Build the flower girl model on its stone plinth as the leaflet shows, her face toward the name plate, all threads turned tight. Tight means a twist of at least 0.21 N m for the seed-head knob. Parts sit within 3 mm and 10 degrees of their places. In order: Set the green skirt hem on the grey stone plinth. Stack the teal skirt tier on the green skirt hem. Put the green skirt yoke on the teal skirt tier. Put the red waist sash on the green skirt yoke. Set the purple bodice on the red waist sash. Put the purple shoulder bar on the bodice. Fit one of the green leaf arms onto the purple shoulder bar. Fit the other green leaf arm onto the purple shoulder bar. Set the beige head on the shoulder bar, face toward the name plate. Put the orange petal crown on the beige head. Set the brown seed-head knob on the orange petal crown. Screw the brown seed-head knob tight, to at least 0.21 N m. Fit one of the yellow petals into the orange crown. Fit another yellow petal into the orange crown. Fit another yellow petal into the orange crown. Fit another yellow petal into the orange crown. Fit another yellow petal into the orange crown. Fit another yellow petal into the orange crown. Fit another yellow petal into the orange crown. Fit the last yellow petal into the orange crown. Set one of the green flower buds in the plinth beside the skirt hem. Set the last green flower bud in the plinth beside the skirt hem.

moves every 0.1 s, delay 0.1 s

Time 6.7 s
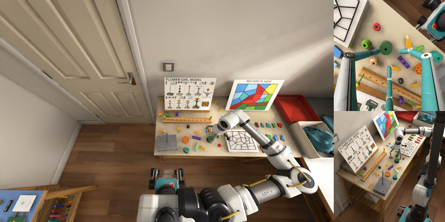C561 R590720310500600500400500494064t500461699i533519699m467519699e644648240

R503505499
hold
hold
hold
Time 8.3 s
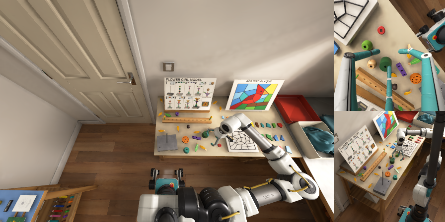C561 R592721305501600501405501469064t500461699i533519699m467519699e645650235

R483495452499451500500
R483499451499450500500
R484503452499451500500
R486506461499457500500
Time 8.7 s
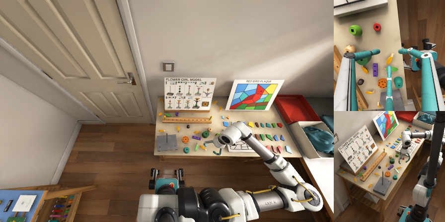C561 R586720289501600501440501420064t500461699i533519699m467519699e647654226

R489507471499465500500
R493506484499475500500
R496505491500484500500
R498503496500492500500
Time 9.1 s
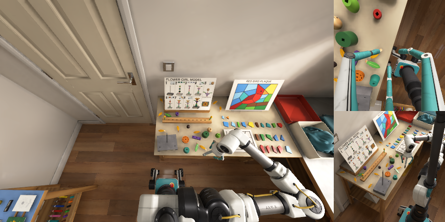C561 R583723280501600500477500403064t500461699i533519699m467519699e647656220

hold
R499499500
hold
hold
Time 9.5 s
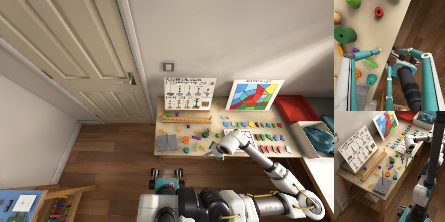C561 R583723279500600500481500402064t500461699i533519699m467519699e647657219

hold
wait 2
R498497499500492500500
R497496499500483500500
R494494498500470500500
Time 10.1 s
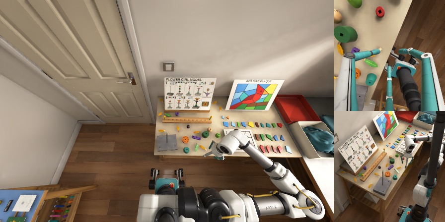C561 R583723279500600500486500401064t500461699i533519699m467519699e647656219

R491494497500460500500
R488495497500454500500
R486497497500452500500
R486499497500451500500
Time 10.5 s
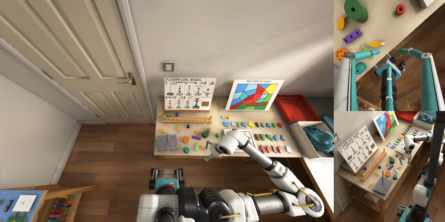C561 R580722279500600500534500406064t500461699i533519699m467519699e647656222

R486501497500452500500
R489503497500457500500
R492504498500464500500
R495503499500474500500
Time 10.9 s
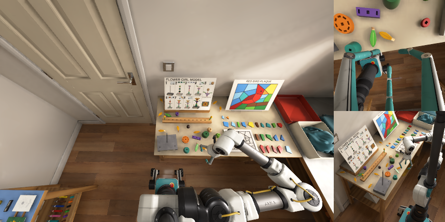C561 R576722278500600500579500439064t500461699i533519699m467519699e647654226

R497501499500484500500
R498500499500492500500
hold
hold
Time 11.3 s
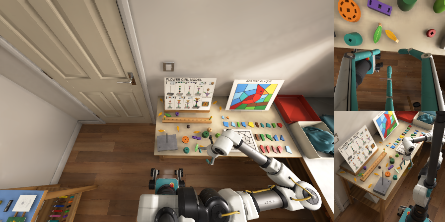C561 R575723278500600500590500456064t500461699i533519699m467519699e647654227

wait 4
R499497499
R499493499e501497493
R499487499501500500500e500491493
R499480499e499485492
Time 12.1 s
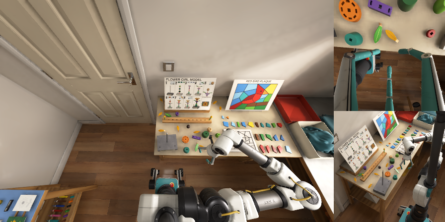C561 R575723279500600500590500456064t500461699i533519699m467519699e647655227

R498474498e499483493
R498474499e499483494
R499476499e499484495
R499480499e499485494
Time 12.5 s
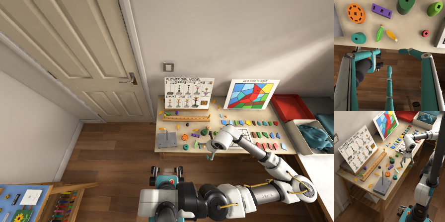C561 R575721286500600501590500456064t500461699i533519699m467519699e647655234

R499482499e499485494
R499482500e500485494
R499481500e500485494
R498481499e500485494
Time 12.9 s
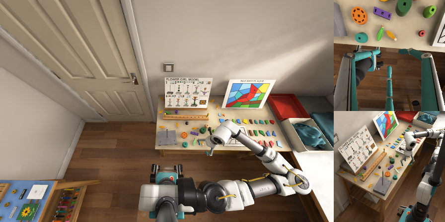C561 R575721293500600501590500456064t500461699i533519699m467519699e646656240

R498480499e500484494
R499479499e500482494
R499478499e500481494
R499479499e500481494
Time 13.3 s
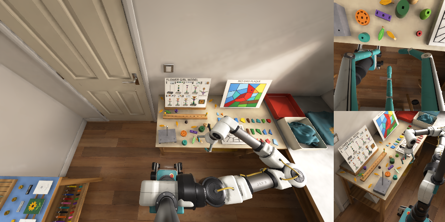C561 R575722299500600501590500456064t500461699i533519699m467519699e646658247

R498479499e500482494
R498478499e500481494
R499475499e500478494
R499474499e500477494
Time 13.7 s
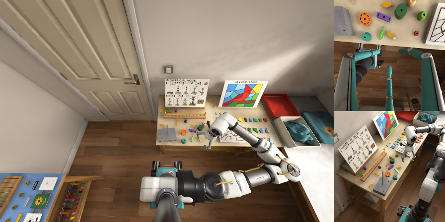C561 R575722304500600501590500456064t500461699i533519699m467519699e646659252

R499476500e500478494
R498475500e500478495
R498474499e500477495
R498474499e500477495
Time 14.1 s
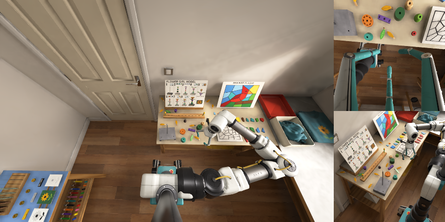C561 R575723309500600501590500456064t500461699i533519699m467519699e645661257

R499474499e500478495
R499477499499500500500e500482495
R499482499e500482494
R499489499
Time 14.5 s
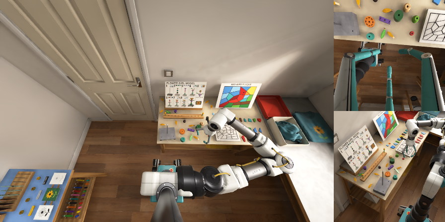C561 R575723312500600500590500456064t500461699i533519699m467519699e645662260

hold
hold
hold
B502502500
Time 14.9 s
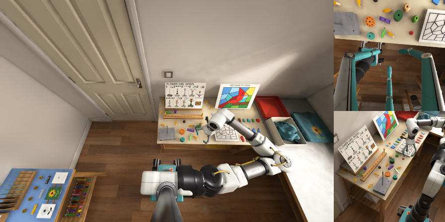C561 R576724313500600500590500456064t500461699i533519699m467519699e645662260

B509511501
B519524501
R493498502 B527535501
B530539501
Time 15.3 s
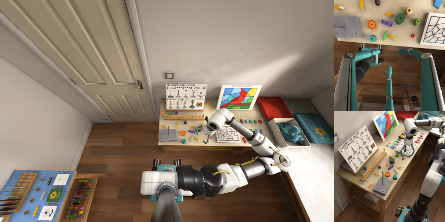C560 R572725314499600500590501456064t500461699i533519699m467519699e642663261

B528536502
B522527502
B512514501
hold
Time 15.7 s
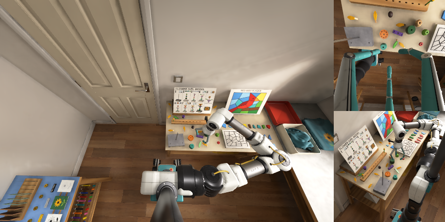C561 R577724312501600500590499456064t500461699i533519699m467519699e649663260

hold
hold
hold
hold
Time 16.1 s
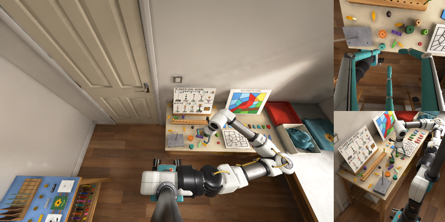C561 R577725313500600500590500456064t500461699i533519699m467519699e645662259

hold
hold
hold
hold
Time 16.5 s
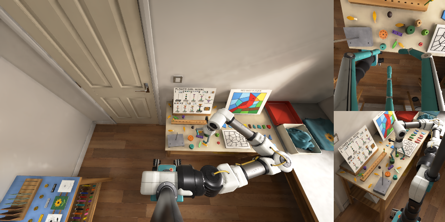C561 R575724313500600500590500456064t500461699i533519699m467519699e645663261

hold
R501502495500494500500
R503507490500487500500
R509522481500478500500
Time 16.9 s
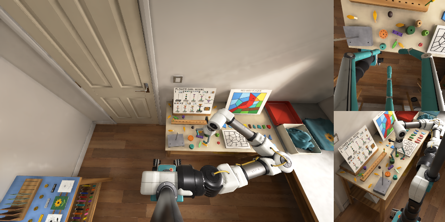C561 R576725312500600500592500460064t500461699i533519699m467519699e645662260

R514538472500472500500
R516549467500470500500
R516553466500470500500
R516554467500471500500
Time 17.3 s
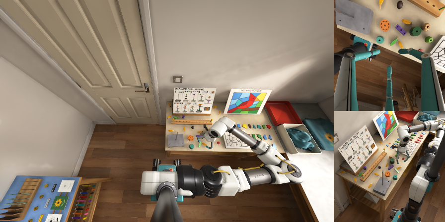C561 R581739303500600500600500492064t500461699i533519699m467519699e647659248

R515555468500471500500
R515556469501471500500
R514555470501471500500
R512549475500473500500
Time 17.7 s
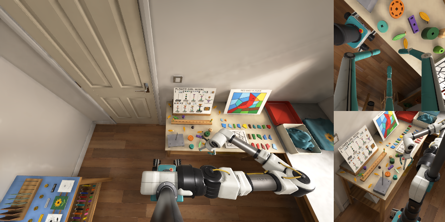C561 R587759293500600500596500528064t500461699i533519699m467519699e647654239

R509540480500476500500
R505526488500482500500
R502514493500489500500
R500506497500495500500
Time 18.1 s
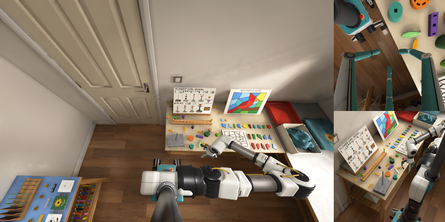C561 R590773286500600500585500553064t500461699i533519699m467519699e647654237

R499501499500498500500
hold
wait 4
R497499499
hold
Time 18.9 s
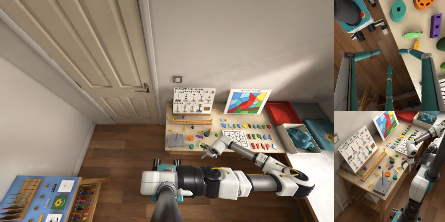C561 R590774286500600500583500555064t500461699i533519699m467519699e647654238

hold
hold
hold
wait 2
B499499502
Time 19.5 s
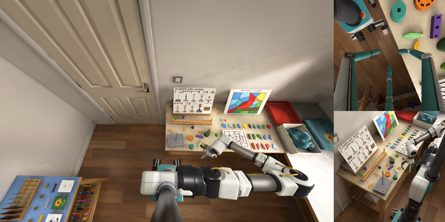C561 R590774286500600500583500555064t500461699i533519699m467519699e647654238

B495494509
B491486519
R501500499 B486478528
B481470537
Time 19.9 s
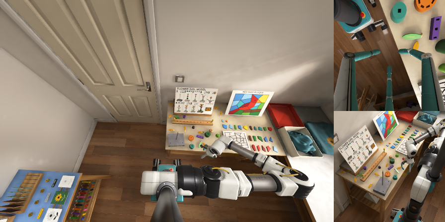C561 R592773286500600500583500555064t500461699i533519699m467519699e649654237

B477463546
B475458553
B472453560
B469449565
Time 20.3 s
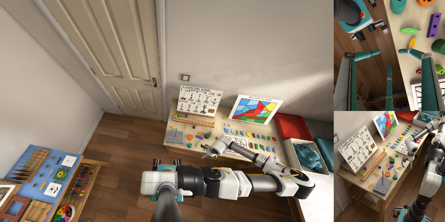C561 R592774286500600500583500555064t500461699i533519699m467519699e647654236

B467446569
B466443573
B466441575
B466441575
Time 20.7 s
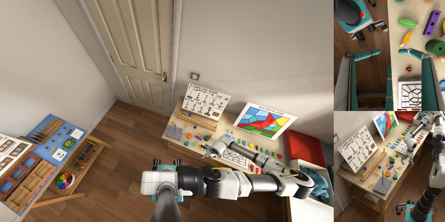C561 R592774286500600500583500555064t500461699i533519699m467519699e646654236

B466441573
B466443571
B468446568
B471451563
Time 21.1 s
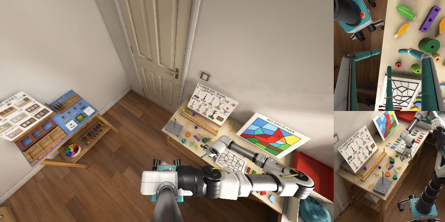C561 R590774286500600500583500555064t500461699i533519699m467519699e645654236

B473456557
B476461550
B479467542
B484474534
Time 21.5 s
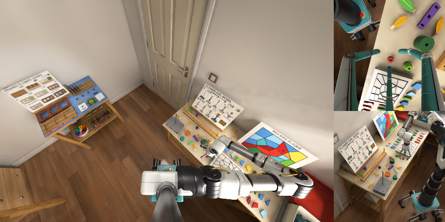C561 R589774286500600500583500555064t500461699i533519699m467519699e645655237

B488481525
B493488515
hold
hold
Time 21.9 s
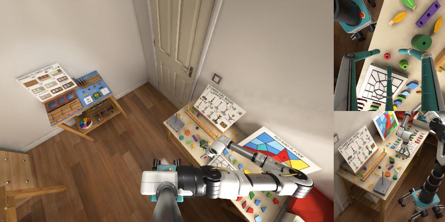C561 R588774286500600500583500555064t500461699i533519699m467519699e645655239

R497498500 B500500500
R494496500500499500500
R488494502500498500500
R469492507500497500500
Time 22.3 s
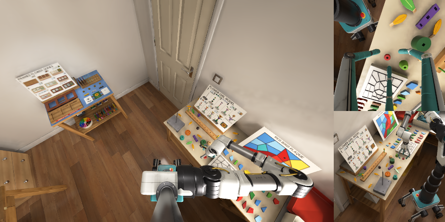C561 R588773286500600500583500556064t500461699i533519699m467519699e647655239

R449491512500496500500
R435492516500495500500
R430494517500495500500
R429496517500496499500
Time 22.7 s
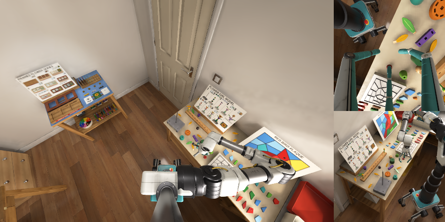C561 R571771291500600500580500560064t500461699i533519699m467519699e646667250

R430498516500496499500e466558568
R430499517501496500500e457552567
R430500516501496500500e451546564
R430502516500495500500e445543558
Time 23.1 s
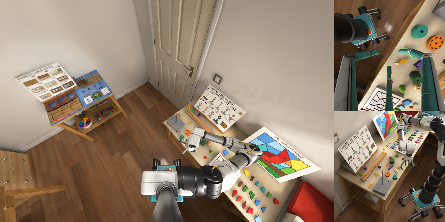C561 R546770297500600500577500564064t500461699i533519699m467519699e634689275

R432503515500495500500e442537552
R442505512500496500500
R456506509501497500500
R474505505501498500500
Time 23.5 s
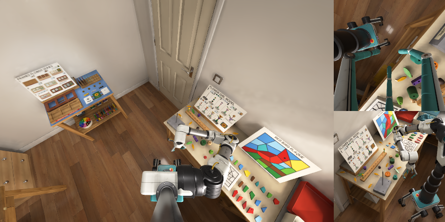C561 R525772302501600500573500568064t500461699i533519699m467519699e614704295

R487504502501498500500
R495502500
hold
hold
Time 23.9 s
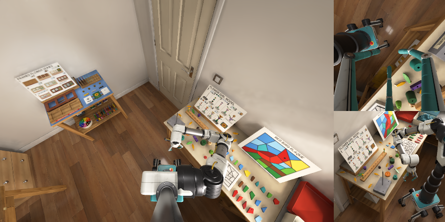C561 R520773303501600500572499570064t500461699i533519699m467519699e608707300

hold
hold
hold
R500500499
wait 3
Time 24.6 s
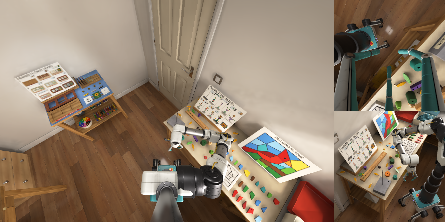C561 R520773303500600501572499570064t500461699i533519699m467519699e608707299

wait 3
R496496498500497500500
R491492496500493500500
R474489489500485500500
R457489482499478500500
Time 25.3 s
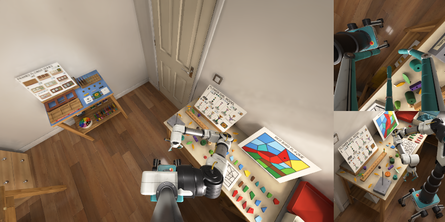C561 R519772303500600500569499572064t500461699i533519699m467519699e607707300

R442494477499473500500
R439499476500472500500
R449504480500476500500
R464507485500482500500
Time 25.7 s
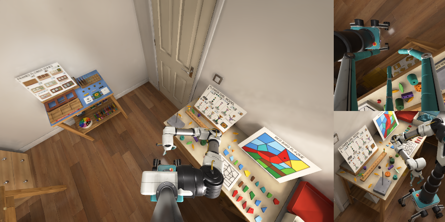C561 R502770296500600500545500589064t500461699i533519699m467519699e588710310

R481507491500488500500
R491506495500493501500
R497503498
hold
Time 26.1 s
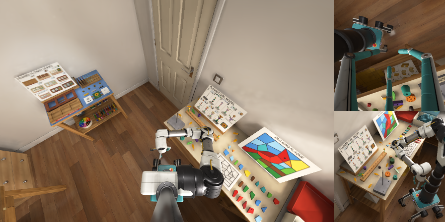C561 R493773292501600500528500596064t500461699i533519699m467519699e578712313

hold
hold
hold
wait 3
R499489499e499491506
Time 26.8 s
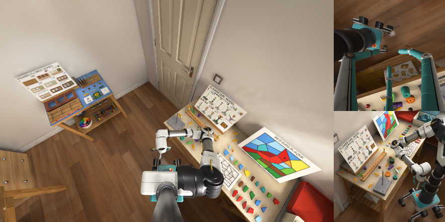C561 R493773292500600500527500596064t500461699i533519699m467519699e578712313

R499480499e497481513
R499477499e496476516
R499482499e497479514
hold
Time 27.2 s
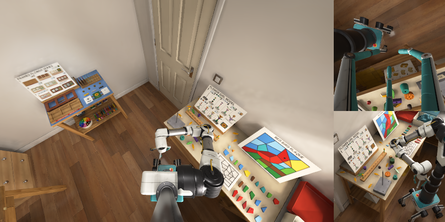C561 R493768292500600500527500596064t500461699i533519699m467519699e577707317

hold
R499498499
hold
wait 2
B504505495
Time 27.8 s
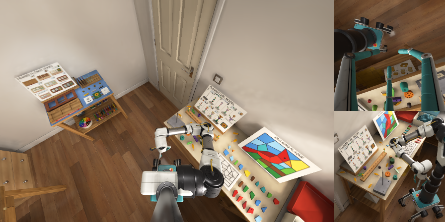C561 R493766292500600500527500596064t500461699i533519699m467519699e577704319

B511513486
B518522477
B525530468
R495500499500499499500 B531538460
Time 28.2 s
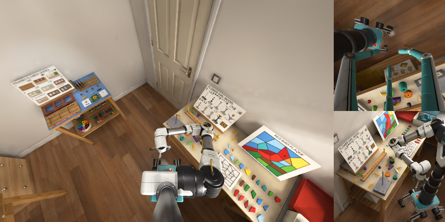C561 R490766293499600500527500596064t500461699i533519699m467519699e572704320

B536543454
B540546450
B543547448
B543547447
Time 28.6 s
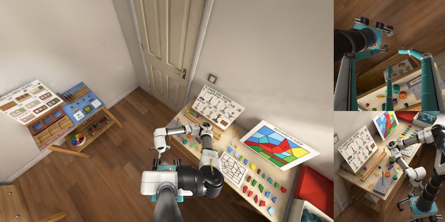C561 R491766293500600500527500596064t500461699i533519699m467519699e573705320

B541546449
B538544452
B535539457
B530533463
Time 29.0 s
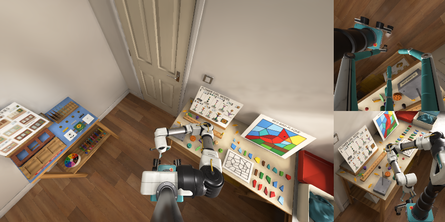C561 R493766292500600500527500596064t500461699i533519699m467519699e577704319

B523527471
B515519480
B507509490
hold
